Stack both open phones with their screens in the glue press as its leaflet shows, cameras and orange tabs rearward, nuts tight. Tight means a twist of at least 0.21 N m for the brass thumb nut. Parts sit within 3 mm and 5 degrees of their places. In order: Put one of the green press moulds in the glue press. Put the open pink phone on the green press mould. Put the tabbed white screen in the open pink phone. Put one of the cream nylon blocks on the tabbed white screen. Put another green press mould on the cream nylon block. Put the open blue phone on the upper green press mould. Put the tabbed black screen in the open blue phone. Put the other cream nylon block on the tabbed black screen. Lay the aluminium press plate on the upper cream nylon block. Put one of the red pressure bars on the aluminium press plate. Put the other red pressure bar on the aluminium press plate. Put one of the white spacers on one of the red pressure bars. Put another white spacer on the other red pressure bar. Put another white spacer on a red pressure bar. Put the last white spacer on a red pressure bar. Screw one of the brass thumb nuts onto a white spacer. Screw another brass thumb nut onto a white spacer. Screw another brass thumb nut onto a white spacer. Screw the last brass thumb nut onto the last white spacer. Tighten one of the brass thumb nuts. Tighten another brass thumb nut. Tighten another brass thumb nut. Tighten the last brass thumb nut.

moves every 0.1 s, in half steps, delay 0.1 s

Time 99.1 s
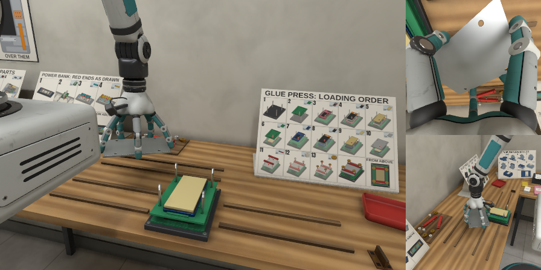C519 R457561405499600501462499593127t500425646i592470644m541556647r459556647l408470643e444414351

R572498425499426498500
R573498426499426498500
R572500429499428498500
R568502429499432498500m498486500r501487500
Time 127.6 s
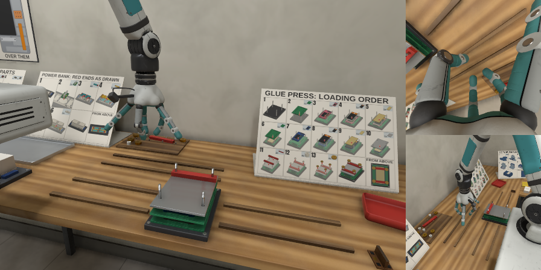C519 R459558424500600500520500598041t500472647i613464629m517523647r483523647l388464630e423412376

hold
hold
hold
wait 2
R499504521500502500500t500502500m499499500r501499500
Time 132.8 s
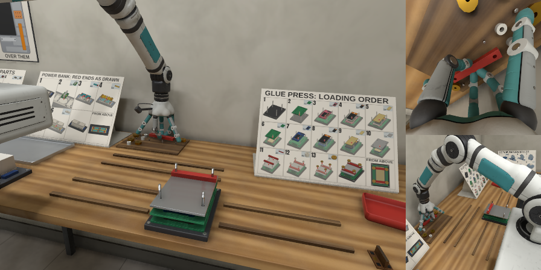C519 R458581489500600500540500592015t500484646i600468640m508513646r492513646l400467639e428454415

Ri498501501r503491495l504502502
Ri495502503
R501494498
R500474496i495501503m497490495r502491496l504501502
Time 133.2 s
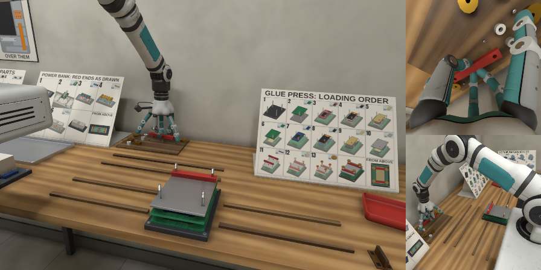C519 R458581489500600500540500592015t500484646i598468641m508513646r492512645l405469643e428453415

R503452488
R509434466i498501501l504501502
R514428441
R519440421
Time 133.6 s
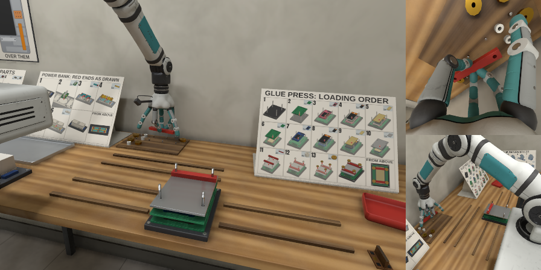C519 R459572486500600500540499592015t500483646i593470644m508512646r492512646l409470644e428445411

R524458405i498500500r502490495
R527472397497498501500m498489495l501500500
R528482395497496501500t500512493i498500501
R526492394500496500500
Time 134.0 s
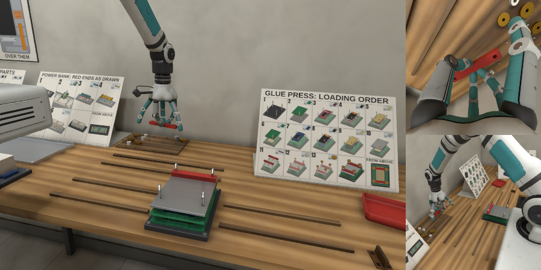C519 R464561466500600501539499592015t500483646i591470644m508512646r492512646l410471645e429430399

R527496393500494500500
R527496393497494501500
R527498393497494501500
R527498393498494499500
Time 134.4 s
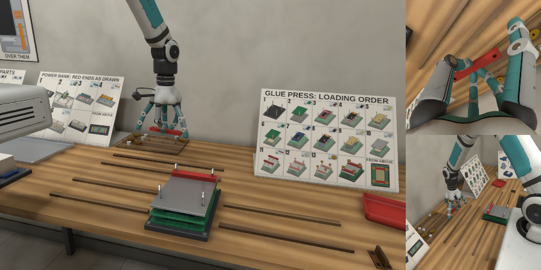C519 R470560442500600501535500594015t500483646i590470645m508512646r492512646l411471645e431422387

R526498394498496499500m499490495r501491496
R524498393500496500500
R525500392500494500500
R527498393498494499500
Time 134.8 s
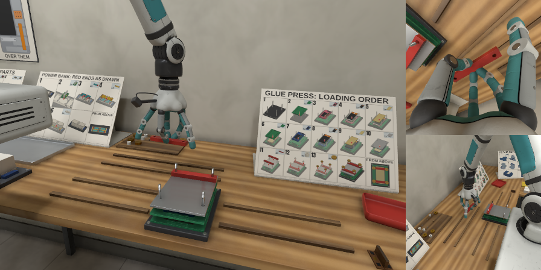C519 R476561419500600501531499595014t500483646i590471645m508512646r492512646l411471645e433416375

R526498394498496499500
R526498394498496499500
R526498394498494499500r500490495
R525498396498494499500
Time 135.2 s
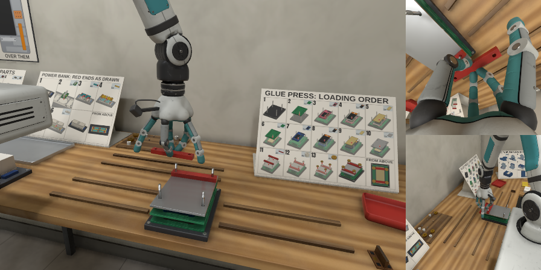C519 R482561395500600501527499596014t500483646i590471645m508512646r492512646l411471645e435413364

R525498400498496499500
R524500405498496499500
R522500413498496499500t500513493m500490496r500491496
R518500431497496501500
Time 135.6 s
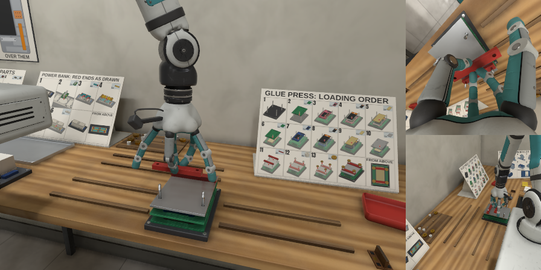C519 R488561373500600501523499597014t500483646i590471645m508511646r491511645l411471645e437411354

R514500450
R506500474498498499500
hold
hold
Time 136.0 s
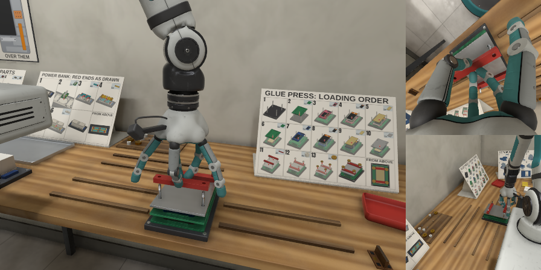C519 R491561361500600500521500598014t500483646i590471645m508511646r491511645l411471645e439412350

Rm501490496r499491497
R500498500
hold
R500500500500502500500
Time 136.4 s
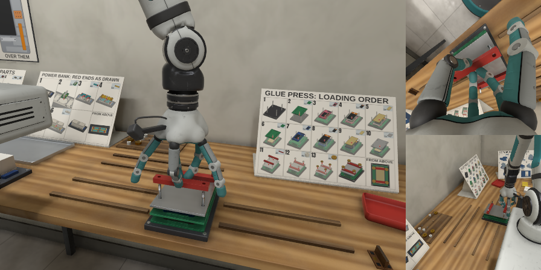C519 R491561361500600500521500598015t500483646i590471645m508511646r491511646l411471645e439412350

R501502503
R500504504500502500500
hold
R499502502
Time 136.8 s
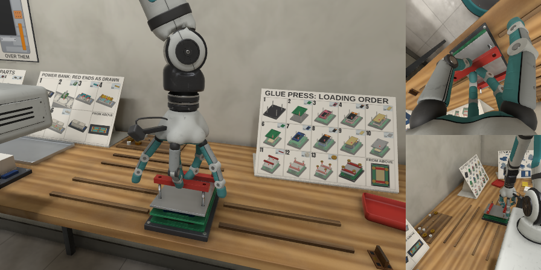C519 R491562362500600500522500597015t500483646i590471645m508511646r491511646l411471645e439412350

R500504500
R500506500t500514492m502490496
R500506500
R498506499
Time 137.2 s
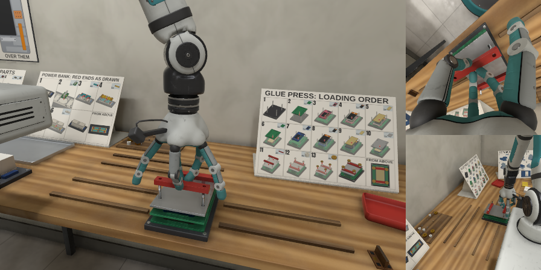C519 R491563362500600500523500597015t500483646i590471645m508511646r491511646l411471645e441413350

R498508499
R498510499
R500512500
R500512500
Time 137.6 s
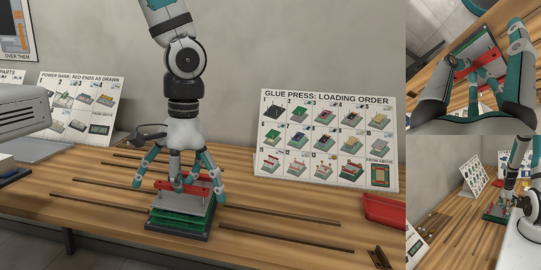C519 R491565362500600500523500597015t500483646i590471645m509511646r491511646l411471645e442414351

R499512502
R497508501
R498508499r498491497
hold
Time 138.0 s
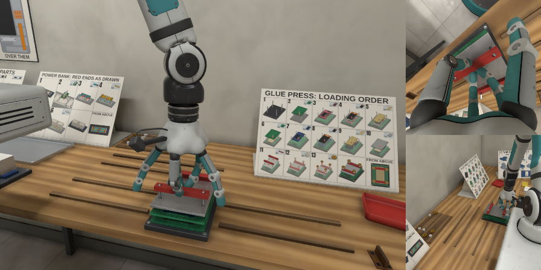C519 R491567362500600500523500597014t500483646i590471645m509511646r492511645l411471645e444415351

hold
R497502501
R497498501
R497498501
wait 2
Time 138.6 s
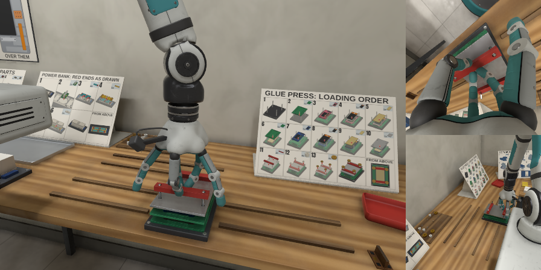C519 R491566362500600500523500597015t500483646i590471645m509511646r491511646l411471645e443414351

R500502500t500515492m502491497r498490496
R500506500
R500508500
hold
hold
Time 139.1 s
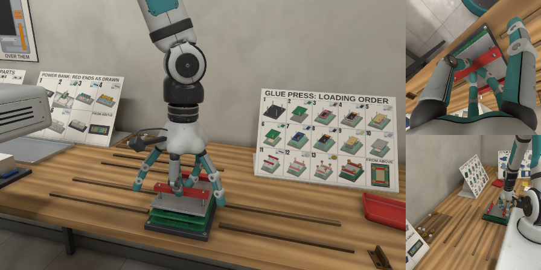C519 R491567362500600500523500597014t500483646i590471645m509511646r491511645l411471645e444415351

R499502502
R499498502
R500498500
R500498500
hold
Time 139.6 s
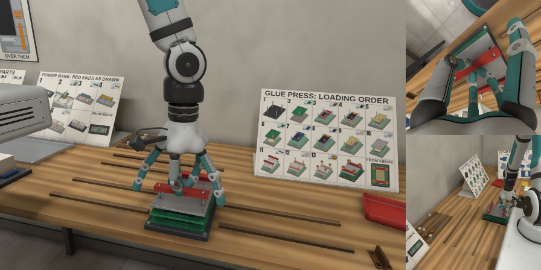C519 R491566362500600500522500597015t500483646i590471645m509511646r491511646l411471645e443415351

R498502499
R498506499
R499508502
hold
Rt500515491r497491497
hold
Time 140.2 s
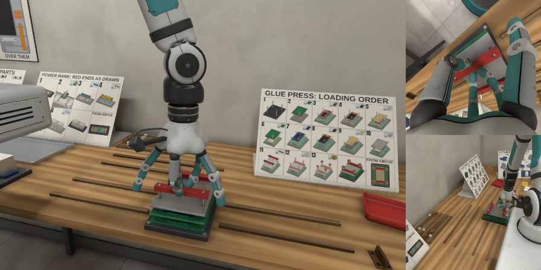C519 R491567362500600500523500597015t500483646i590471645m509511646r491511645l411471645e444415351

hold
R498502499
R500498500
R500498500
hold
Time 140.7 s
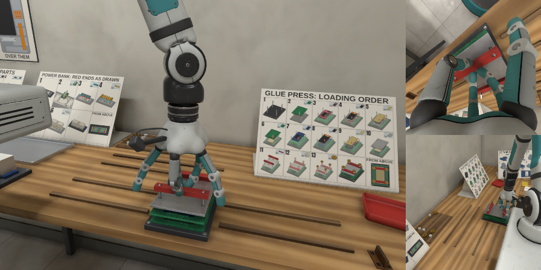C519 R491567362500600500523500597015t500483646i590471645m509511646r491511646l411471645e444415351

hold
R500502500
R500504500
R499506502
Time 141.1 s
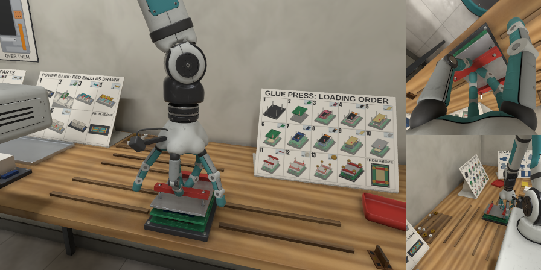C519 R491567362500600500523500597015t500483646i590471645m509511646r491512646l411471645e444415351

R499504502
hold
hold
R498510499
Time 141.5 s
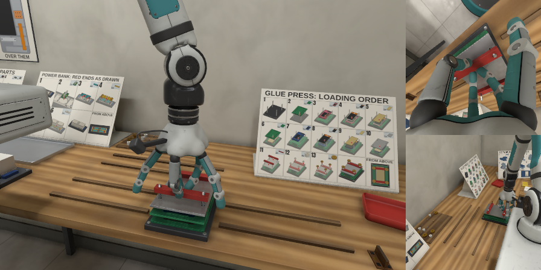C519 R491568362500600500523500597015t500483646i590471645m509511646r491511646l411471645e445415351

R497522501
R499520502
R500514500t500512494m500494498r500494498
R500506500t500504498m500498499r499498499
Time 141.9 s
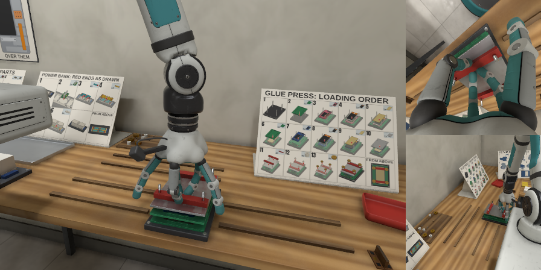C519 R491572362500600500523500597015t500483646i590471645m509511646r491511646l411471645e447417352

Rt500499500m500501500r499500500
Rm501501500r499501500
Rr499501500
Rt500500499m501501500r499501500
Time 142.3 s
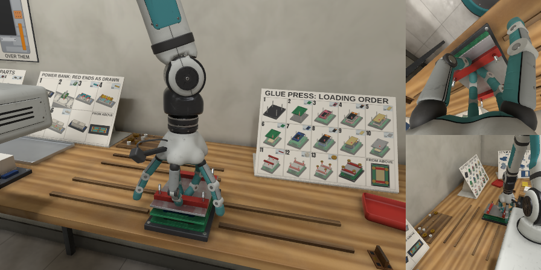C519 R491572362500600500523500597018t500480646i590471645m509512646r490513646l411471645e448418352

Rt500498499m502502500r498502500
Rt500493499i508498496m505507500r495507500l492497496
Rt500488500i513496492m507509500r494509500l487496492
Rt500492501i516495489r495508501l487496492
Rt500498501i514495489m503505501l487496491
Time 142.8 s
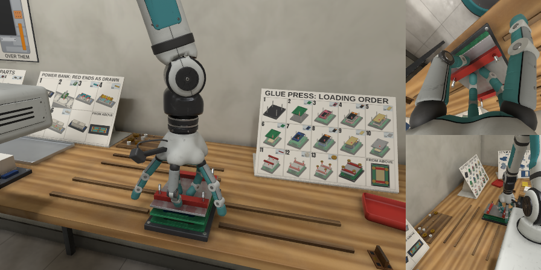C519 R491572362500600500523500597031t500474645i596469642m514518646r486518646l405469642e448418352

Ri511497492
Ri507498494l493498495
Rl494498495
Rm500501500
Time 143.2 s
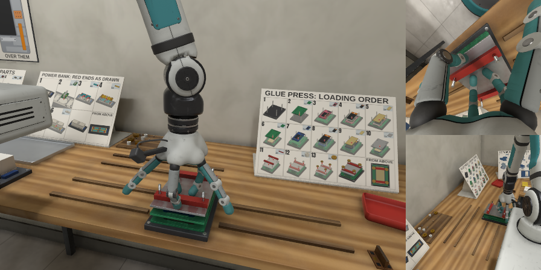C519 R491572362500600500523500597040t500471646i611464631m516522647r484522647l392465633e448418352

Rl497499497
Rm501502500
Rm501501500
hold
hold
R497500501r499501500
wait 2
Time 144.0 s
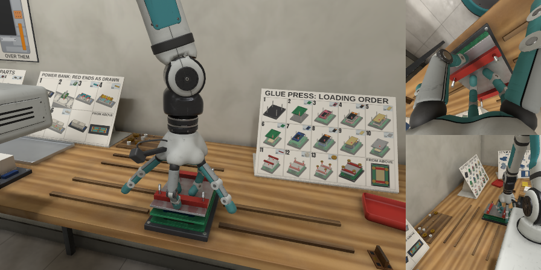C519 R491572362500600500523500597041t500472646i612464629m517523646r483522646l388463629e448418352

hold
R500486500
R500468500
R498454499
R498450499
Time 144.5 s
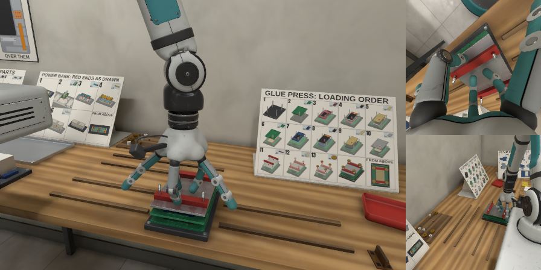C519 R491569362500600500523500597041t500472646i612464629m517523646r483523646l388463629e445416352

R498456499
R498468499
R500484500
hold
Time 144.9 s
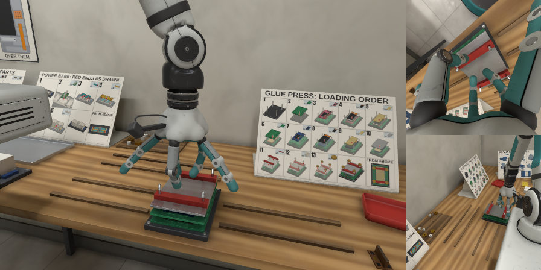C519 R491560362500600500523500597041t500472646i612464629m517523646r483523646l388463629e438411350

R499498502
hold
hold
hold
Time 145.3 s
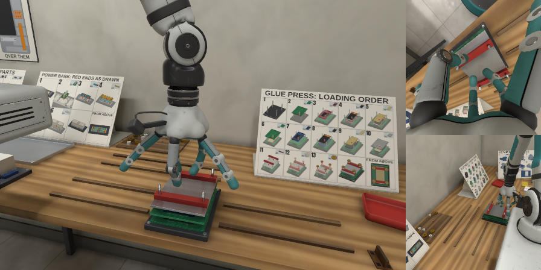C519 R491559362500600500523500597041t500472646i612464629m517523646r483523646l388463629e437411350

Rt500497501i499500501m502502501r499502501l501500501
Rt500482505i493502506m510514505r490514505l507502506
Rt500461505i483505512m523532505r477532505l517506512
Rt500450500i477507515m530543500r469543500l523508515
Rt500456495i480507512m526537495r474537495l520507512
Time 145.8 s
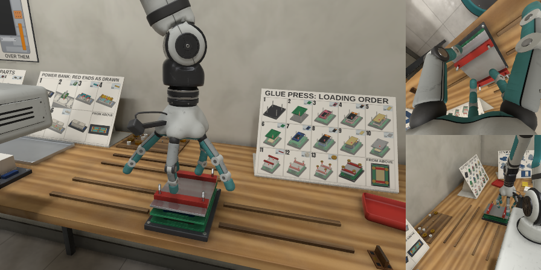C519 R491559362500600500523500597093t500444652i602467637m532543652r468543652l398467637e437411350

Rt500475495m516522494r484522494
Ri494502503
hold
hold
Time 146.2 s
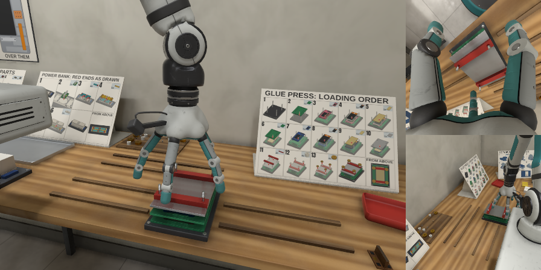C519 R491559362500600500523500597158t500410647i586472646m552572647r447572647l413472646e437411350

hold
R494502522
R487504548500498500500
R482506573500494500500
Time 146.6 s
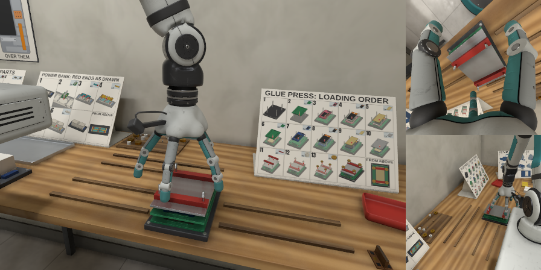C519 R490560366500600500522500597158t500410647i586472647m553573647r447573647l414472646e437411351

R479508594502490501500
R475510608502490501500
R473510615500490500500
R472510616502490501500
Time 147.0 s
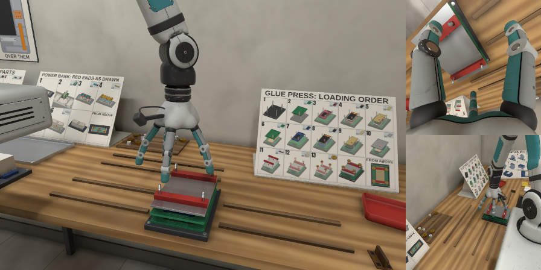C519 R485562387500600499516501599158t500410647i586472647m553573647r447573647l414472646e437413360

R472510616503490499500
R472510616503490499500
R472510616502490501500
R473510615502490501500
